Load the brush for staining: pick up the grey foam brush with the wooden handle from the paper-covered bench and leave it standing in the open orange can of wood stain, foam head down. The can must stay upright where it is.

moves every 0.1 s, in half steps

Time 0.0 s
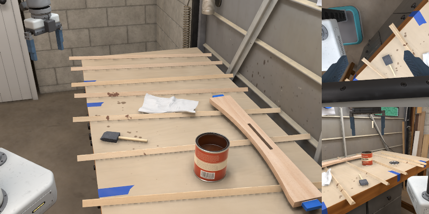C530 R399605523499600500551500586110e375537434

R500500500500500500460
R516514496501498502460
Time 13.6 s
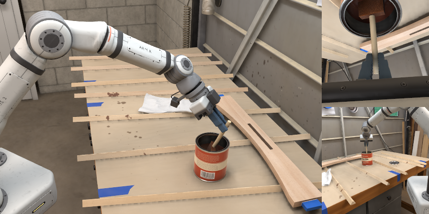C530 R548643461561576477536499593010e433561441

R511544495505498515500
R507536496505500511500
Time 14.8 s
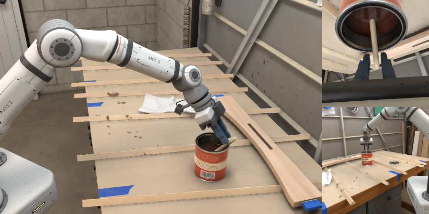C530 R550651460555581480535499594025e438566440

hold
hold
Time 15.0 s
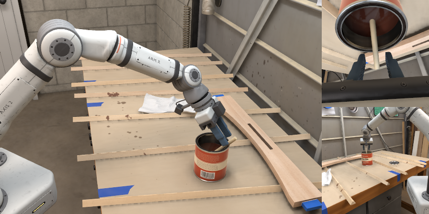C530 R550651460555581480535499594040e438566440

hold
hold
R493486504500500500510
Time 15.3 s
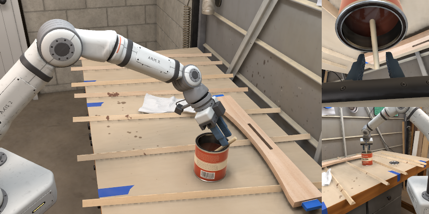C530 R550651460555581480535499594040e438566440

R479466508
R466442513
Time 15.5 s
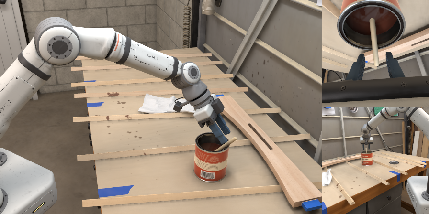C530 R548648461555581480535499594040e436564440

R458422514
R461410515
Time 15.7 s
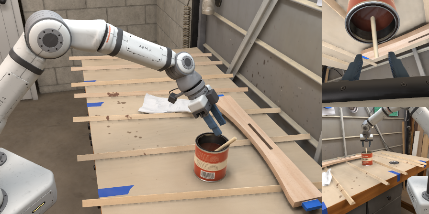C530 R543640462555581480535499594050e431559440

R462404514
R468412512
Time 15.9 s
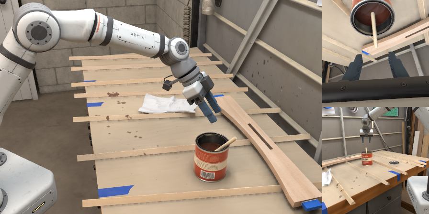C530 R539629464555581480535499594050e425555439

R477428507
R487452505
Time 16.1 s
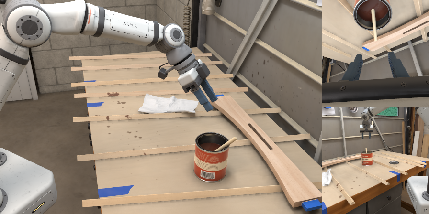C530 R536621465555581480535499594050e422552438

R495480503
hold
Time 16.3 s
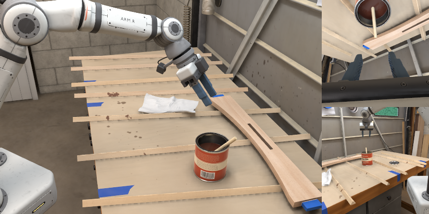C530 R536618465555581480535499594050e421551438

hold
hold
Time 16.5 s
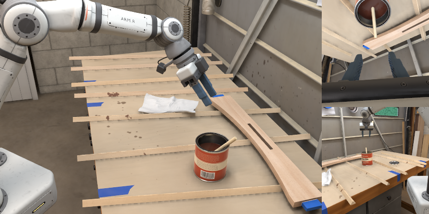C530 R536618465555581480535499594050e421552438

hold
hold
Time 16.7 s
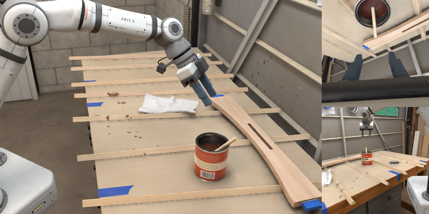C530 R536618465555581480535499594050e421552438

hold
hold
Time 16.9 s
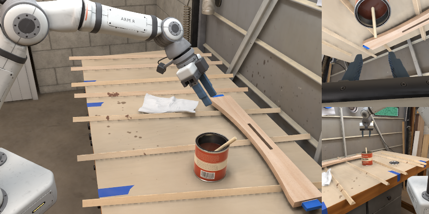C530 R536618465555581480535499594050e421552438

hold
hold
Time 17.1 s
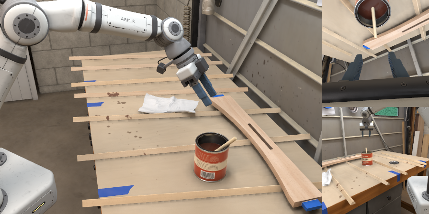C530 R536618465555581480535499594050e421552438

done
